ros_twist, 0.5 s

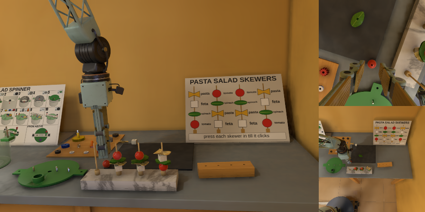R 581 387 76, 0 0 -100, -39 -92 0, 40. Base. Camera 405 -496 404, 40 89 -21, 90 -42 -6

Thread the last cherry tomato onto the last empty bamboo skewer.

twist: {linear: {x: 0.002, y: -0.001, z: -0.075}, angular: {x: 0.00, y: 0.00, z: 0.00}}
gripper: {position: 0.040}
cmd_vel: {linear: {x: 0.000, y: 0.000}, angular: {z: 0.000}}
